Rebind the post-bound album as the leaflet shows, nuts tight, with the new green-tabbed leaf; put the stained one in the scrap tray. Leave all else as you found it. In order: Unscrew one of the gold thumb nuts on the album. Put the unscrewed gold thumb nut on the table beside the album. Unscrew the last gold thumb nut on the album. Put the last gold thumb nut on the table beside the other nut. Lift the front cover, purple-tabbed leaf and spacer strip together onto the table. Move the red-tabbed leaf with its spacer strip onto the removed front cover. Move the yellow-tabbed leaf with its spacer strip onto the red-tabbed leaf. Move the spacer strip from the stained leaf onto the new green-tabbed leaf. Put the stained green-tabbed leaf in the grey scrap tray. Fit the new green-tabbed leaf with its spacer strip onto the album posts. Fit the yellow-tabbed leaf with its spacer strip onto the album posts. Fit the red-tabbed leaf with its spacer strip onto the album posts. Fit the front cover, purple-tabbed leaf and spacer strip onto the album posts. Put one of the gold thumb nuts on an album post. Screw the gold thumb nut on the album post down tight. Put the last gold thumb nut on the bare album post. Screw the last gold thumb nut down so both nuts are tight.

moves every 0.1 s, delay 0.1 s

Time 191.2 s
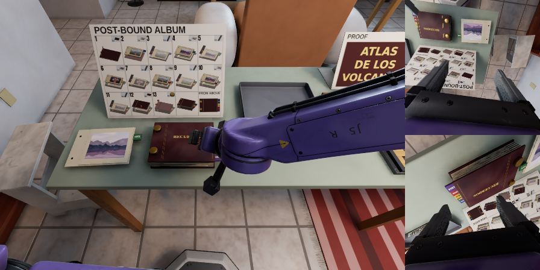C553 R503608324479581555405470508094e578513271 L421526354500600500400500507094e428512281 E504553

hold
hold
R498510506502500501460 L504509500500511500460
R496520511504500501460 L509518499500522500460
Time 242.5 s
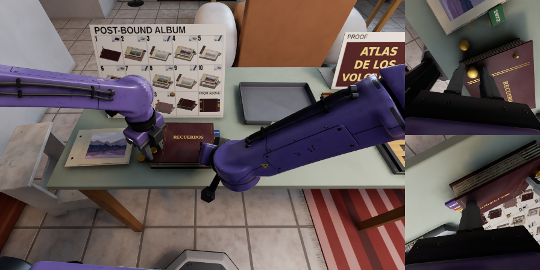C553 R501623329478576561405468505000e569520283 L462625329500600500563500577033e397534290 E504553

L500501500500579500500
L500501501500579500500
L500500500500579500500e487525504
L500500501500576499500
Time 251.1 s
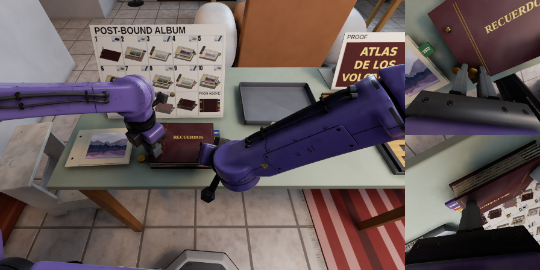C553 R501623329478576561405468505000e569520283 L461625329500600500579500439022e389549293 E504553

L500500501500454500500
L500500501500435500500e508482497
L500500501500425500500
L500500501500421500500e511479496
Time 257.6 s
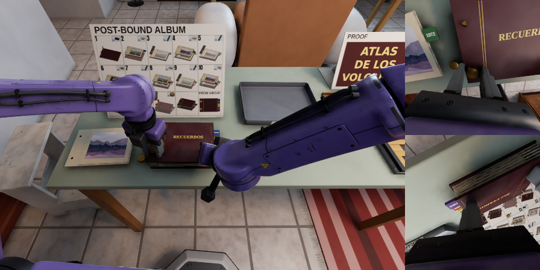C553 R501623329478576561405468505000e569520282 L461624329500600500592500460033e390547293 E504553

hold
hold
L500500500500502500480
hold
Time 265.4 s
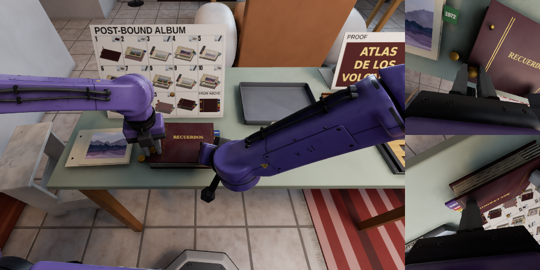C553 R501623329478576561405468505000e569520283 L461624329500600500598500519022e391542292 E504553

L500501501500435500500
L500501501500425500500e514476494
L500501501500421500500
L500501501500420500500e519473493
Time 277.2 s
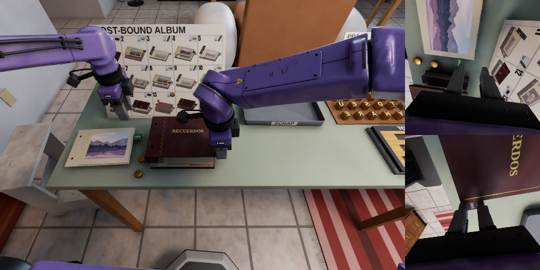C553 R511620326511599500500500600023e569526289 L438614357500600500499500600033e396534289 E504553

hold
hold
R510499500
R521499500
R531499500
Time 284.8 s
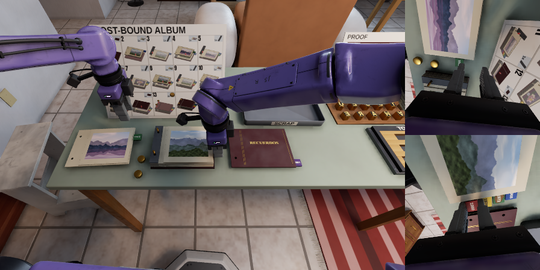C553 R510630333511599500500500600023e565533294 L439614357500600500499500600033e396534289 E504553

R500499500
R500493500
R500487500
R500480500
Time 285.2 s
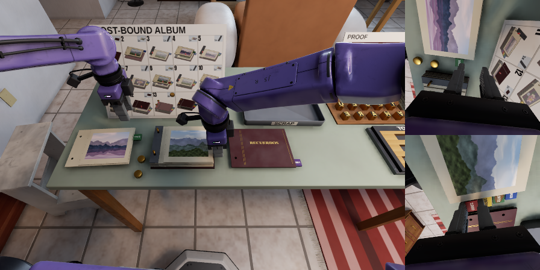C553 R510629333511599500500500600023e565533294 L439614357500600500499500600033e396534289 E504553

R501478499
R500476499
R500478500
R500483500
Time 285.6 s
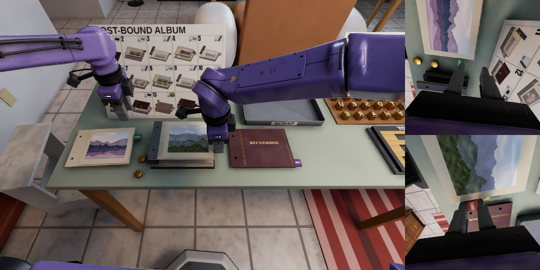C553 R510623333511599500500500600023e566530292 L439614357500600500499500600033e396534289 E504553

R500490500
hold
hold
hold
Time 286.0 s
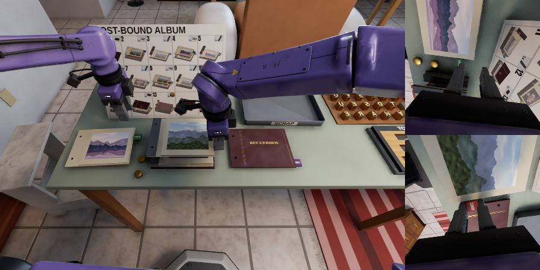C553 R510620333511599500500500600023e567529291 L439614357500600500499500600033e396534289 E504553

R511500500
R522500500
R533500500500500501500e523495491
R537500500
R538499500
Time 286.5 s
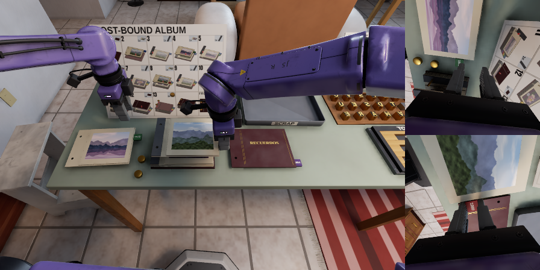C553 R514620333511599500500500600023e571528290 L439614357500600500499500600033e396534289 E504553

R538499500
R538499500
R538500500
R539500500
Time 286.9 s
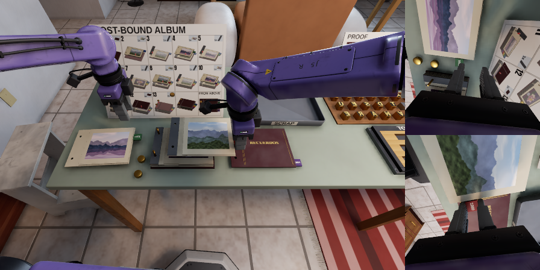C553 R526619333510599500500500600023e579527286 L439614357500600500499500600033e396534289 E504553

R539500500
R538499500
R538500500
R538500500
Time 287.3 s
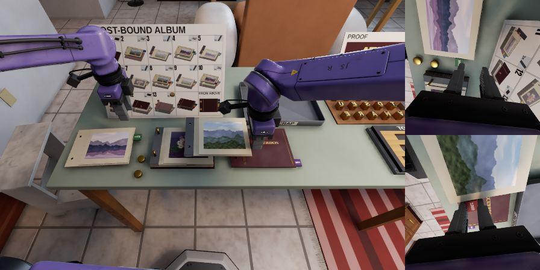C553 R537619333510599500500500600023e587527282 L438614357500600500499500600033e396534289 E504553

R538500500
R538500500e520499484
R539500500
R538499500
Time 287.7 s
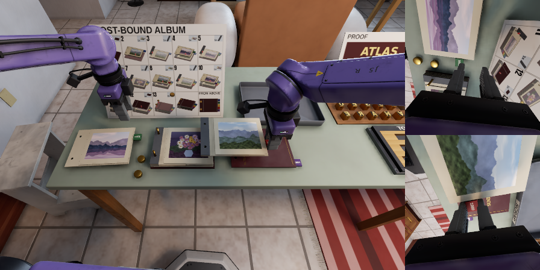C553 R549620333510599500500500600023e594527278 L438614357500600500499500600033e396534289 E504553

R538500499
R538500500
R538502500
R536507500
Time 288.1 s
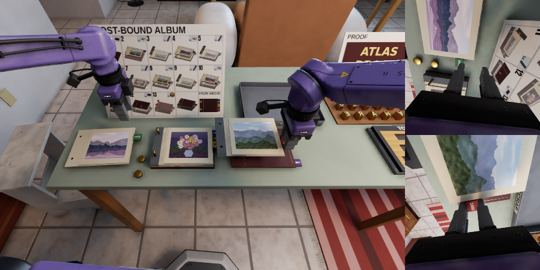C553 R560620333510599500500500600023e600528273 L438614357500600500499500600033e396534289 E504553

R532513500
R524522500
R515528500
R507531500
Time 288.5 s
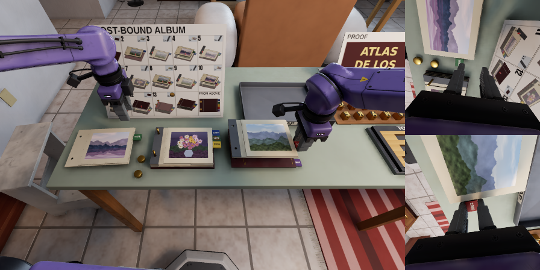C553 R570623333511599500500500600023e605530270 L438614357500600500499500600033e396534289 E504553

R503529500
R501522500
R500514500
R500507500
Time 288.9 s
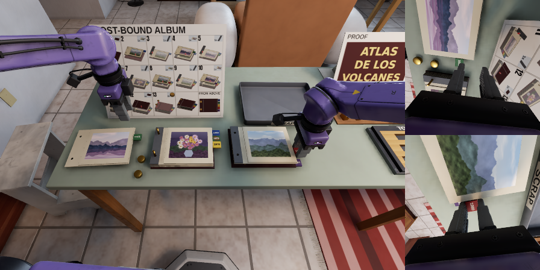C553 R572632333511599500500500600023e606533273 L438614357500600500499500600033e396534289 E504553

hold
hold
hold
R500501499500500500515
R500501499500500500512
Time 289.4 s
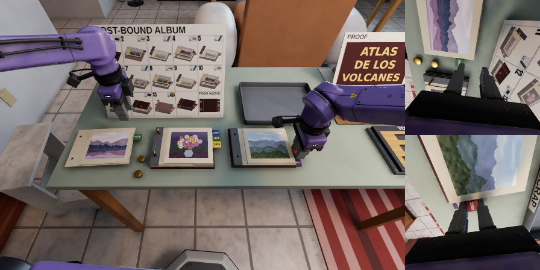C553 R572633333511599500500500600023e606534274 L439614357500600500499500600033e396534289 E504553

hold
R500500500
R500493500
R500480500
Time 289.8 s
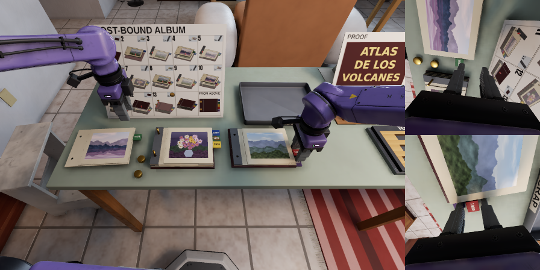C553 R572634333511599500500500600035e606534274 L438614357500600500499500600033e396534289 E504553

R496466501
R490454501
R476456502e485480495
R456469505
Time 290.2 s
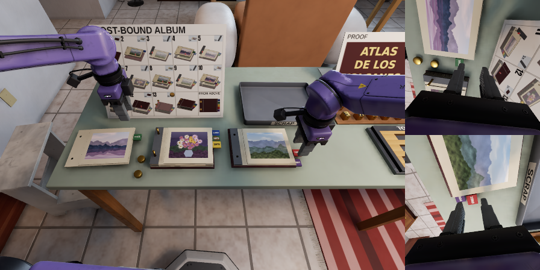C553 R571624333511599500500500600035e606531271 L438614357500600500499500600033e396534289 E504553

R439483507
R427494508
R422498508
R421500508
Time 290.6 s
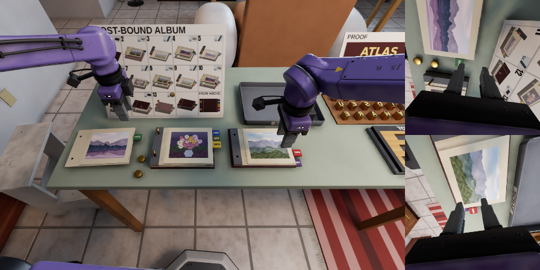C553 R554618335511599500500500600035e597527275 L439614357500600500499500600033e396534289 E504553

R420500507
R420501507e445504529
R421502508
R424504508
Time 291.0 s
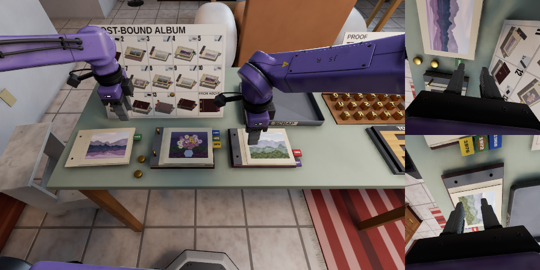C553 R531618338512599500500500600035e582527285 L438614357500600500499500600033e396534289 E504553

R435510506
R454519504
R473522502
R487518501
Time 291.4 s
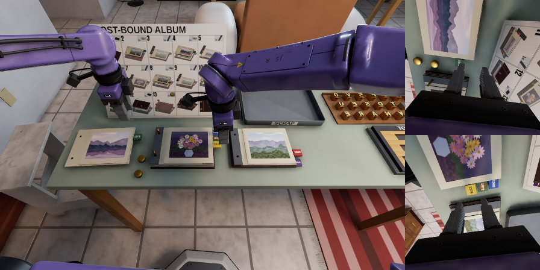C553 R512621340512599500500500600035e567530292 L439614357500600500499500600033e396534289 E504553

R495510501
hold
hold
hold
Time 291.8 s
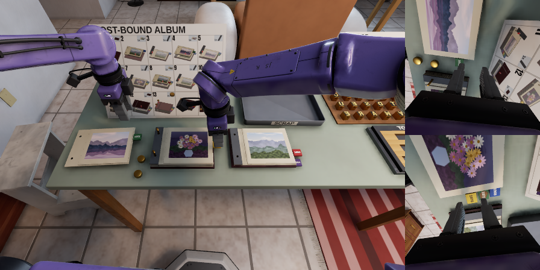C553 R510624340511599500500500600035e564533294 L439614357500600500499500600033e396534289 E504553

hold
R500508500
R500515499
R500520499
R500519499
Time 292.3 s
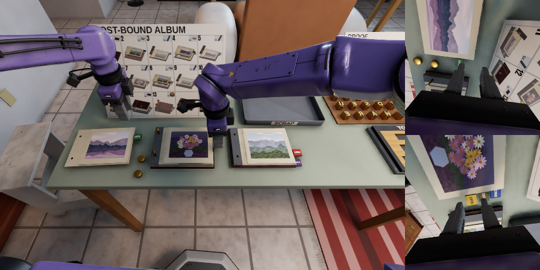C553 R510627340511599500500500600035e564534295 L438614357500600500499500600033e396534289 E504553

R500514499
R500509500
hold
hold
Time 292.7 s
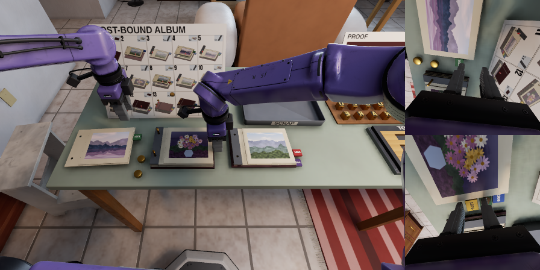C553 R510631340511599500500500600035e564536296 L438614357500600500499500600033e396534289 E504553

hold
R500500500500500499478
hold
hold
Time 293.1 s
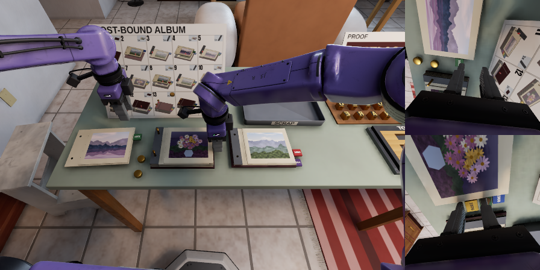C553 R510631340511599500500500600023e563536296 L438614357500600500499500600033e396534289 E504553

hold
R500499500
R500492500
R500485500
R500477500e501487492
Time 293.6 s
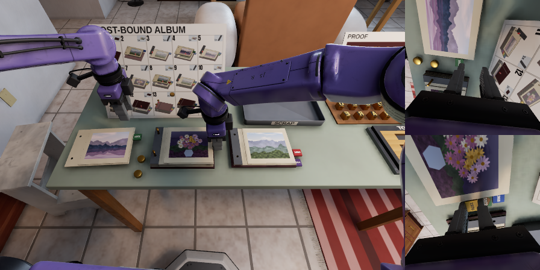C553 R510631340512599500500500600023e563536296 L438614357500600500499500600033e396534289 E504553

R500474499
R500472499500500501500
R500474499
R500481500
